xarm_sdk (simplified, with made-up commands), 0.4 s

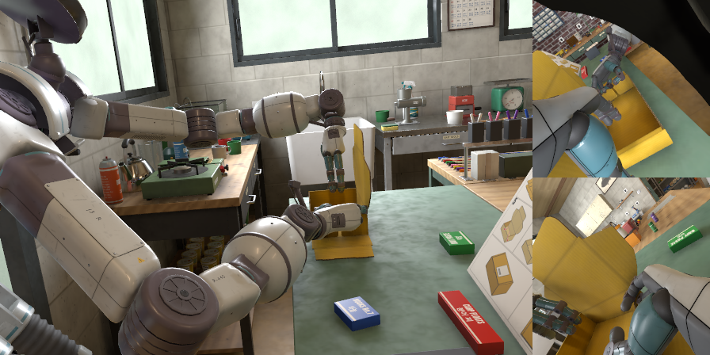R 784 33 882, 24 93 -26, 96 -27 -5, 18, tips 29 29 133, 29 82 134, 9 54 91. L 843 235 918, 1 1 -100, 24 97 1, 117, tips 21 11 152, 30 -125 155, 6 -126 155. Base. Camera 388 -1119 1280, 17 96 -23, 98 -20 -9
right.set_servo_cartesian([784.3, 33.2, 882.3, -168.9, -74.4, 63.9])
right.set_gripper_position(128)
right.move_thumb(29.5, 29.4, 133.1)
right.move_index(28.6, 81.7, 134.0)
right.move_middle(8.7, 53.9, 91.3)
left.set_servo_cartesian([842.8, 235.4, 918.5, 179.6, 0.3, 165.9])
left.set_gripper_position(833)
left.move_thumb(21.5, 11.3, 152.4)
left.move_index(29.6, -125.1, 154.9)
left.move_middle(5.7, -126.4, 154.7)
base.move(0.0, 0.0, 0.0)

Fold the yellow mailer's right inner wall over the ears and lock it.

right.set_servo_cartesian([789.4, 30.0, 861.4, -159.7, -74.5, 54.8])
right.set_gripper_position(150)
right.move_thumb(24.7, 28.9, 133.6)
right.move_index(25.2, 86.8, 134.6)
right.move_middle(8.6, 54.0, 91.8)
left.set_servo_cartesian([841.5, 230.4, 904.6, 176.8, 0.0, 165.8])
left.set_gripper_position(616)
left.move_thumb(21.6, -4.5, 153.3)
left.move_index(29.6, -108.6, 154.8)
left.move_middle(5.7, -109.5, 154.7)
